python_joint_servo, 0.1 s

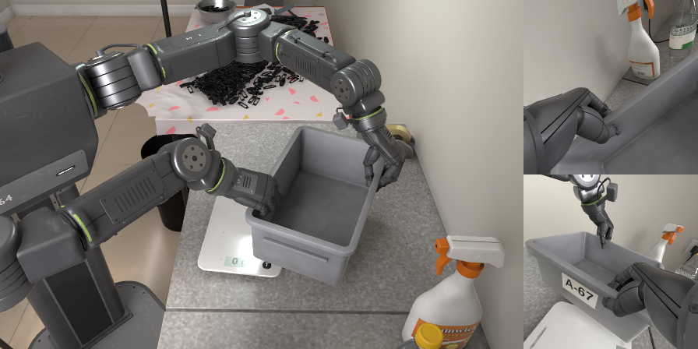R joints 92 -11 -93 86 -124 49 -92, 407 308 150, -19 44 -88, 85 52 8, 0, tips 13 35 103, 18 48 106, 4 46 105, -11 43 102, -24 43 92. L joints 116 80 -114 88 88 -58 32, 533 485 149, -2 -22 -97, -94 -32 9, 0, tips 13 -30 104, 17 -44 106, 3 -40 102, -10 -38 102, -24 -41 92. Torso joints 708. Camera 834 -103 737, -54 51 -67, 69 72 -1
right.servo_j([1.602, -0.186, -1.616, 1.506, -2.158, 0.860, -1.607])
right.gripper.move(0.000)
right.move_thumb(0.013, 0.035, 0.103)
right.move_index(0.018, 0.048, 0.106)
right.move_middle(0.004, 0.046, 0.105)
right.move_ring(-0.011, 0.043, 0.102)
right.move_little(-0.024, 0.043, 0.092)
left.servo_j([2.025, 1.402, -1.998, 1.542, 1.541, -1.016, 0.557])
left.gripper.move(0.000)
left.move_thumb(0.013, -0.030, 0.104)
left.move_index(0.017, -0.044, 0.106)
left.move_middle(0.003, -0.040, 0.102)
left.move_ring(-0.010, -0.038, 0.102)
left.move_little(-0.024, -0.041, 0.092)
torso.move(0.708)

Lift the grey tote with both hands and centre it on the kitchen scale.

right.servo_j([1.596, -0.146, -1.592, 1.771, -2.294, 1.072, -1.338])
right.move_thumb(0.017, 0.065, 0.085)
right.move_index(0.016, 0.025, 0.094)
right.move_middle(0.004, 0.036, 0.100)
right.move_ring(-0.009, 0.035, 0.098)
right.move_little(-0.023, 0.043, 0.092)
left.servo_j([2.132, 1.522, -2.047, 1.778, 1.487, -1.064, 0.596])
left.move_thumb(0.019, -0.068, 0.081)
left.move_index(0.016, -0.021, 0.094)
left.move_middle(0.004, -0.036, 0.100)
left.move_ring(-0.009, -0.034, 0.100)
left.move_little(-0.022, -0.038, 0.091)
